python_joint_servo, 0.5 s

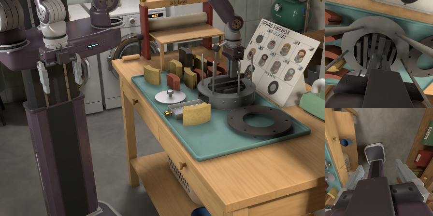R joints -13 8 23 126 0 24 13, 327 -125 303, 0 0 -100, 0 -100 0, 94. L joints 63 67 11 65 0 37 12, 288 636 123, 0 0 -100, 96 -27 0, 15. Torso joints 922. Base. Camera 1468 -545 792, -74 51 -45, 58 81 -4
right.servo_j([-0.229, 0.139, 0.395, 2.194, 0.000, 0.415, 0.229])
right.gripper.move(0.094)
left.servo_j([1.097, 1.175, 0.192, 1.131, -0.008, 0.639, 0.204])
left.gripper.move(0.015)
torso.move(0.922)
base.move(0.000, 0.000, 0.000)

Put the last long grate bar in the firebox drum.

right.servo_j([-0.228, 0.138, 0.396, 2.195, 0.001, 0.413, 0.227])
left.servo_j([1.095, 1.263, 0.187, 1.063, -0.002, 0.631, 0.207])
left.gripper.move(0.000)
